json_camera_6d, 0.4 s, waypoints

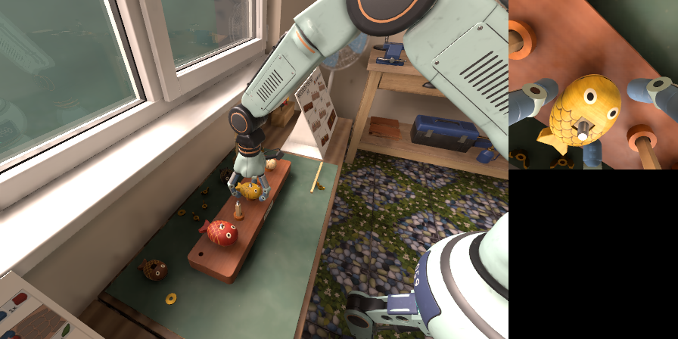R -8 66 720, 2 77 63, -21 62 -76, 66, tips 0 -41 147, 35 20 147, -36 20 146. Base. Camera 592, -1 -78 -63
{"arm": {"position": [-0.008, 0.066, 0.720], "rotation": [0.978, 0.113, -0.174, -0.206, 0.622, -0.755], "gripper": 0.066, "thumb": [0.000, -0.041, 0.147], "index": [0.035, 0.020, 0.147], "middle": [-0.036, 0.020, 0.146]}, "base": [0.000, 0.000, 0.000]}

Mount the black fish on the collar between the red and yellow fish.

{"arm": {"position": [-0.027, 0.017, 0.712], "rotation": [0.871, 0.293, -0.394, -0.491, 0.557, -0.670], "gripper": 0.077, "thumb": [0.000, -0.046, 0.147], "index": [0.040, 0.023, 0.147], "middle": [-0.041, 0.023, 0.147]}, "base": [0.000, 0.000, 0.000]}
